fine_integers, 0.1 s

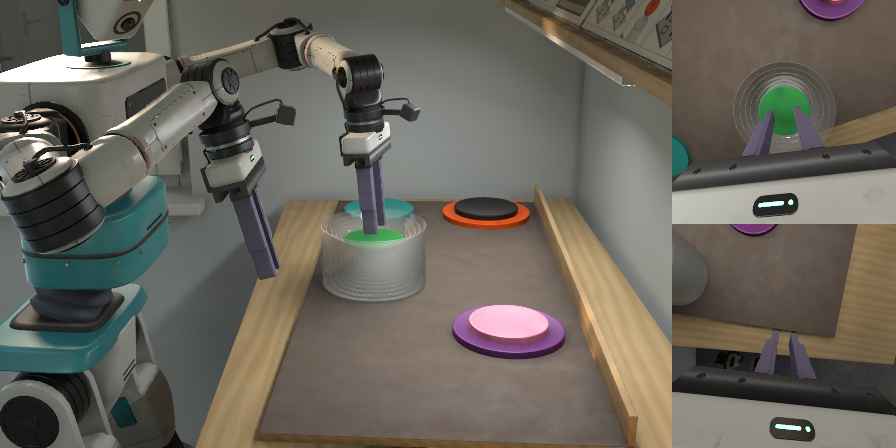R 376 -240 171, 25 0 -97, 1 -100 0, 20. L 503 88 125, 8 -2 -100, -22 -97 0, 37. Base. Camera 597 -1339 603, -11 94 -32, 99 11 -2
37593,-24034,17074,31149,136,3920,2037,50273,8768,12524,31122,-3532,1272,3739,0,0,0

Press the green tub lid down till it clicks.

37582,-24027,17061,31152,138,3917,2037,50155,8845,12328,31229,-3546,152,3739,-2,-4,-3
